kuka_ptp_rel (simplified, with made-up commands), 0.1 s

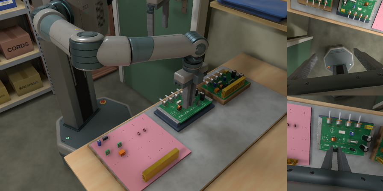R joints 99 32 -103 82 -81 83 -109, 699 -209 94, 0 0 -100, 38 93 0, 15. L joints 110 17 -82 109 -68 96 -85, 472 -2 265, 0 0 -100, 0 -100 0, 128. Torso joints 597. Base. Camera 909 -940 753, -37 67 -64, 88 47 -2

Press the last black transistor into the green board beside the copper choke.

R: PTP_REL {A1 -0.37, A2 -0.33, A3 -0.10, A4 -0.64, A5 0.12, A6 0.17, A7 -0.40}
R: GRIP(0.0)
